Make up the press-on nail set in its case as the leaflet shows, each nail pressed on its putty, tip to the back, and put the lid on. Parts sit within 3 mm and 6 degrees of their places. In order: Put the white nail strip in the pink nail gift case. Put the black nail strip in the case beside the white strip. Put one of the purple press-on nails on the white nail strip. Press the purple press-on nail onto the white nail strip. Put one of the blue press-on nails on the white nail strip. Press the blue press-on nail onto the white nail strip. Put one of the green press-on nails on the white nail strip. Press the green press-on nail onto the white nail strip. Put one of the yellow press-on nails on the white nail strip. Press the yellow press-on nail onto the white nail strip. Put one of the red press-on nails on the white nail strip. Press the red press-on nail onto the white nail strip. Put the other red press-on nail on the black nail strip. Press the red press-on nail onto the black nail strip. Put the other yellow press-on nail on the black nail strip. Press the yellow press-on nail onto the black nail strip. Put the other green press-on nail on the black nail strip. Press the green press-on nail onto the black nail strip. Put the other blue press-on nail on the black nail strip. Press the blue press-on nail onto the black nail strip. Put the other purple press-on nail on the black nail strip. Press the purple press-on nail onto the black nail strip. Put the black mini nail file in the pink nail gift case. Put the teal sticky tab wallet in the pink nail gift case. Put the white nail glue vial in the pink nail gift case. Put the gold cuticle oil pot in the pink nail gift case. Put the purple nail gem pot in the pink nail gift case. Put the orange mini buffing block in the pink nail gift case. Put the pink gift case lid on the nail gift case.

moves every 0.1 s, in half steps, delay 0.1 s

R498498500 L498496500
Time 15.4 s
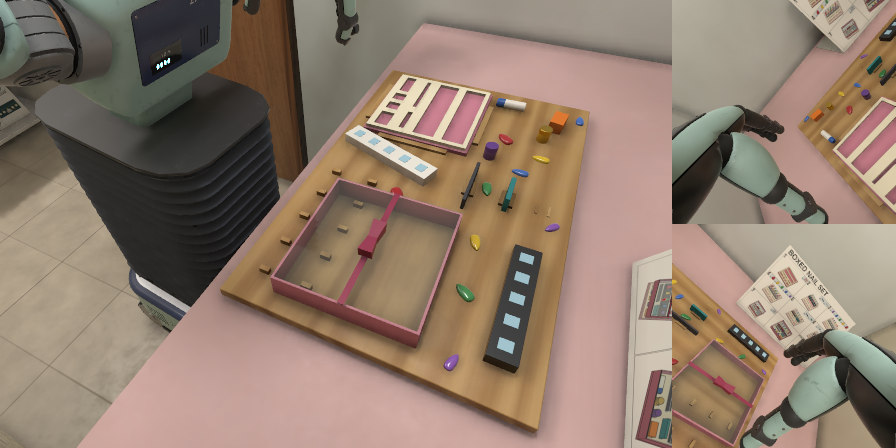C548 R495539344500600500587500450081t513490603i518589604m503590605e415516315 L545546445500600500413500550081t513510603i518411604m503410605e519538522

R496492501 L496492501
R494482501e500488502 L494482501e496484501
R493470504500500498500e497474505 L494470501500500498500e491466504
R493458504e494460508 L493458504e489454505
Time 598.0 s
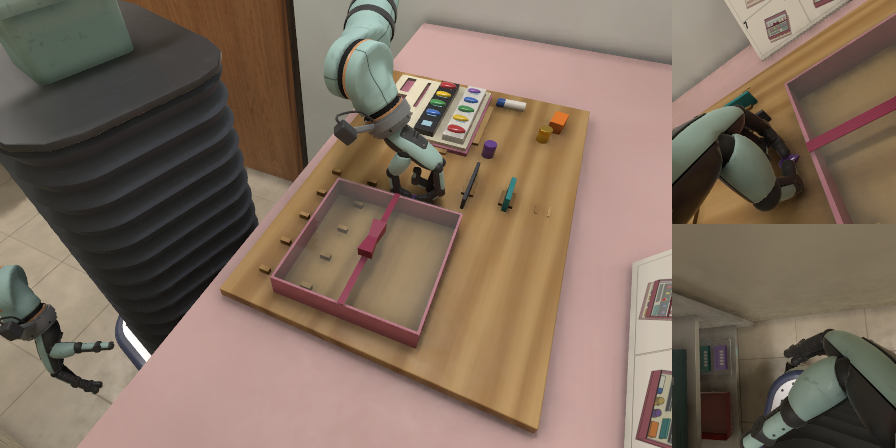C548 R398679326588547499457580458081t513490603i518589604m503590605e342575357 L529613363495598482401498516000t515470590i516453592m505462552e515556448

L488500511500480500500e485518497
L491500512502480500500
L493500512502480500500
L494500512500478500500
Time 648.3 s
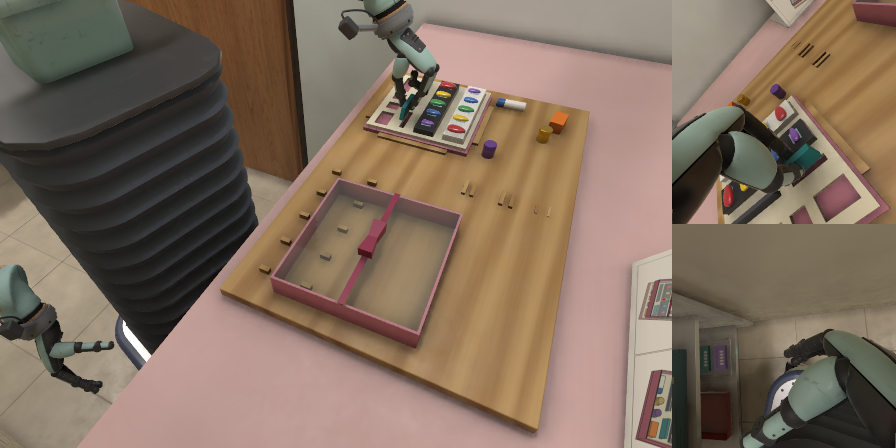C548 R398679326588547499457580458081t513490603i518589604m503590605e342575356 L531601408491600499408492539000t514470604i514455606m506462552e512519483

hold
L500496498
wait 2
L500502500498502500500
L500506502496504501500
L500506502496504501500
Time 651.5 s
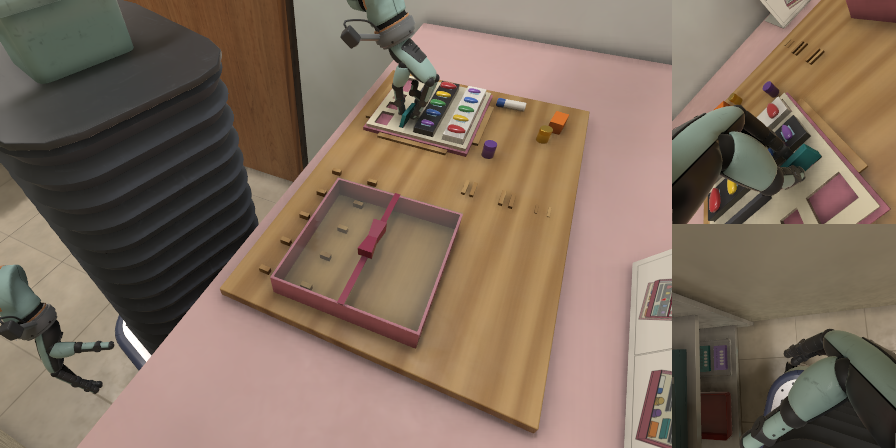C548 R398679326588547499457580458081t513490603i518589604m503590605e342575356 L532605408490599496409493542003t513473604i514452606m506462552e511521483

Lt500501500
Lm500501506
Lm500500504
Lm500499503
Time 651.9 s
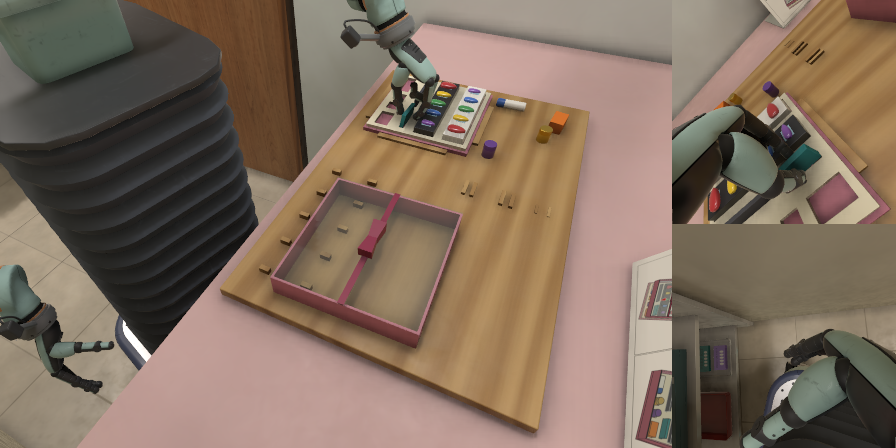C548 R398679326588547499457580458081t513490603i518589604m503590605e342575356 L532605408490599496409493542007t513475604i513447606m506464558e511521483

Lm500500502
L498494500m500500502
L498490500
L500484498m500500502
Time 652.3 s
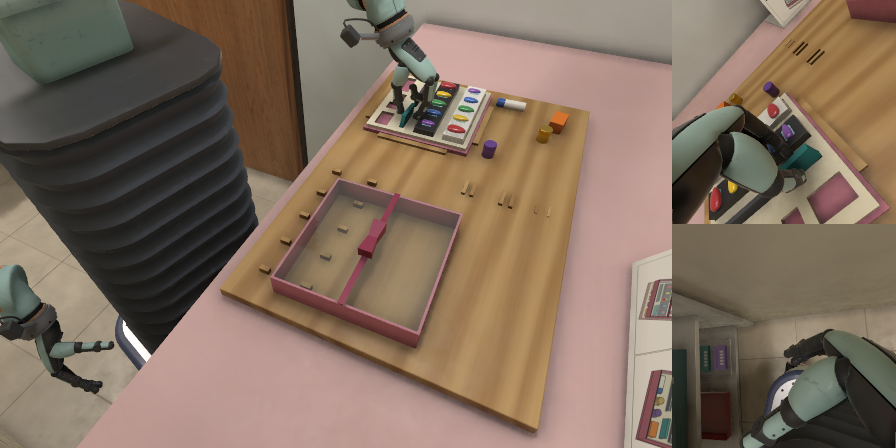C548 R398679326588547499457580458081t513490603i518589604m503590605e342575356 L531604409490599496409493542007t513475604i513447606m506463561e511520483

L500478498
L498472499
L498472499
L500476498
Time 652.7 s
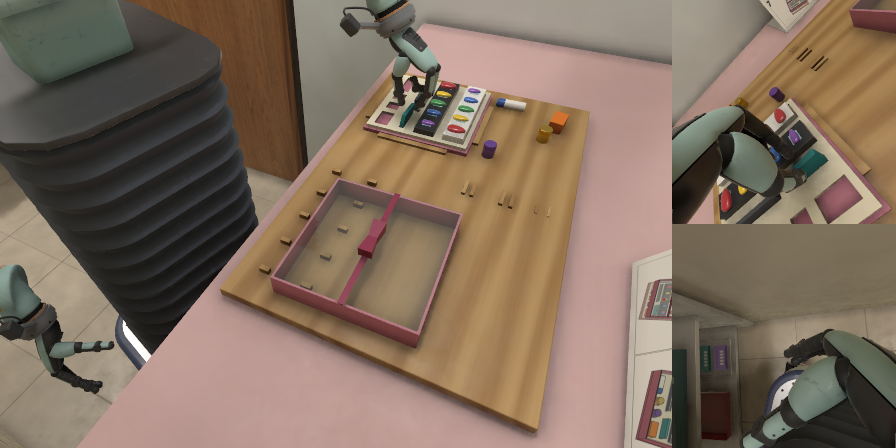C548 R398679326588547499457580458081t513490603i518589604m503590605e342575356 L531600408490599496409493542007t513475604i513446606m506464563e512516484

L500482500
L500490500
hold
hold
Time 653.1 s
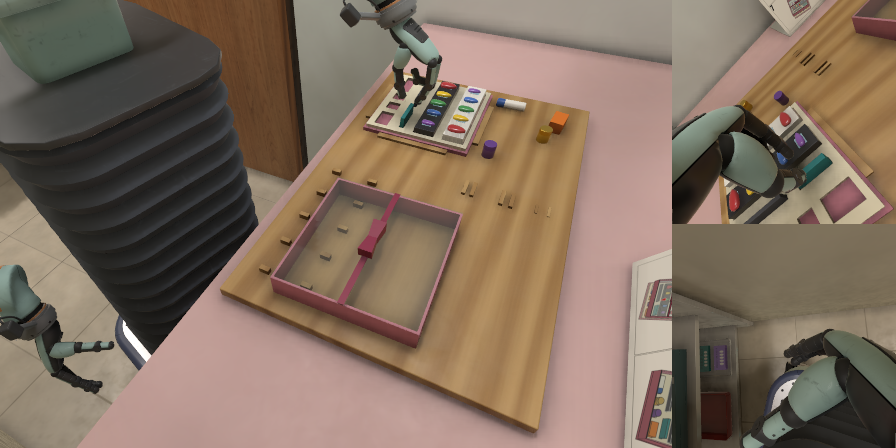C548 R398679326588547499457580458081t513490603i518589604m503590605e342575356 L531598409490599496409493542007t513475604i513446606m506464563e512514484

hold
hold
hold
hold
Le490516509
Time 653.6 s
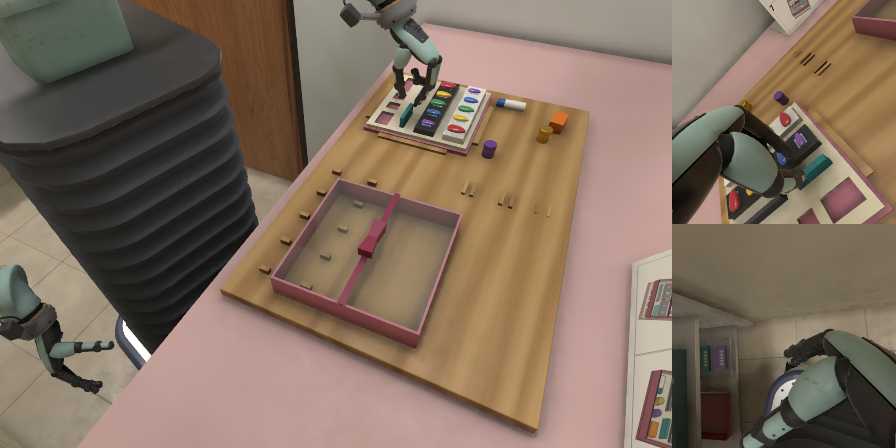C548 R398679326588547499457580458081t513490603i518589604m503590605e342575356 L531598409490599496409493542007t513475604i513446606m506464563e512514484

Le475538518
L498498499e466554522
Le458564524
Le450574522
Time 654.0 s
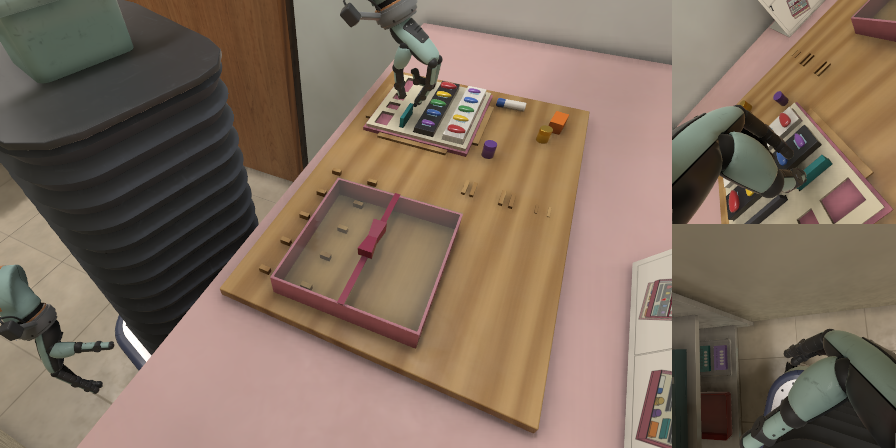C548 R398679326588547499457580458081t513490603i518589604m503590605e342575357 L531598408490599496409492542007t513475604i513446606m506464563e505524488

Le442582515
Le436588509
Le432592497
L500498498e436586488
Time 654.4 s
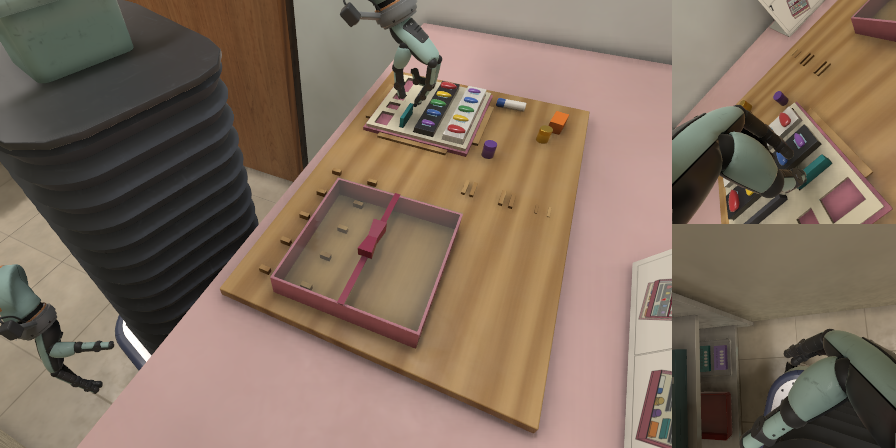C548 R398679326588547499457580458081t513490603i518589604m503590605e342575356 L531598408490599496409492542007t513475604i513446606m506464563e492543490

Le460552489
L500498498
hold
hold
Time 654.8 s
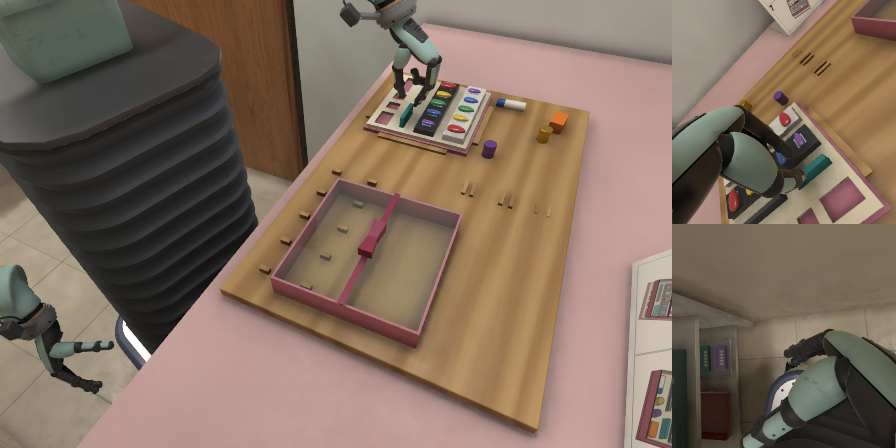C548 R398679326588547499457580458081t513490603i518589604m503590605e342575356 L531598409490599496409493542007t513475604i513446606m506464563e487549489

L513498501501510498500t500506500i500495499
L524498505501522498500i500494499
L535498508500532498500i500495500
L542498511500538498500
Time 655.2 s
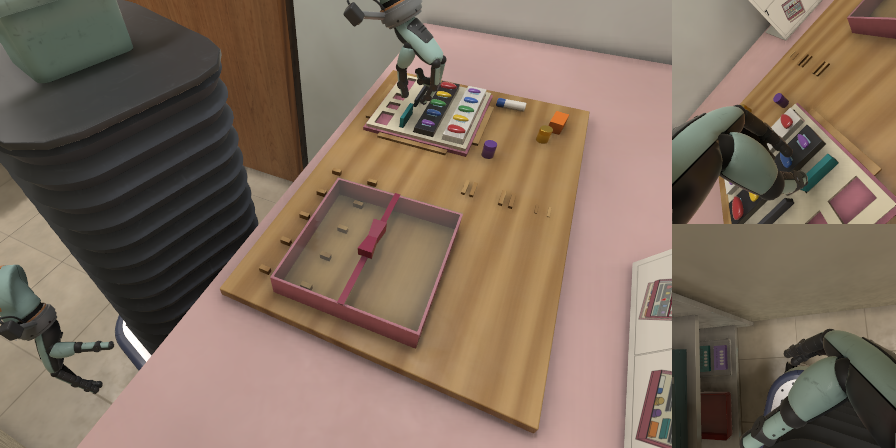C548 R398679326588547499457580458081t513490603i518589604m503590605e342575356 L535598409491600498415493552014t513479604i513442605m506464563e490544490

L543498510501540498500
L543498510501540498500
L541498509500538498500
L537498508499534496500
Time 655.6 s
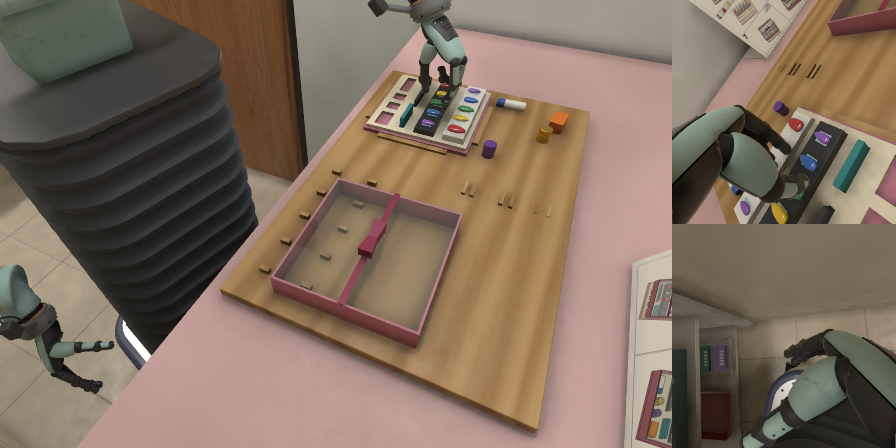C548 R398679326588547499457580458081t513490603i518589604m503590605e342575356 L546598412492600501436494577016t513481604i513441605m506464563e499533490

L535498510499532496500
L535498510500532498500
L537496510500534498500
L539496509500536498500
